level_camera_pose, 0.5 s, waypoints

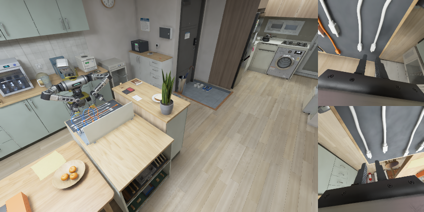R -1058 1096 1286, -40 82 -41, 71 0 -71, 25. L -749 1094 1596, 40 82 41, -71 0 70, 25. Base. Camera 1151, 0 60 80, 100 0 0
R235774571460582459571500429025 L313773649540582541429500570025 B500500500

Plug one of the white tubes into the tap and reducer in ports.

R236783572460582459571500429019 L312783649541582540429500571021
